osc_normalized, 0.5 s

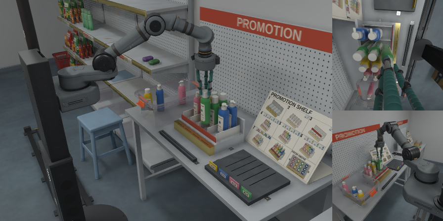R 644 -253 274, 7 8 -99, -71 -70 -10, 32. Base. Camera -271 -1465 944, 44 78 -45, 86 -51 -5

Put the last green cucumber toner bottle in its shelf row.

[0.024, -0.014, -0.074, -0.036, 0.060, 0.067, 1.00, 0.000, 0.000, 0.000]
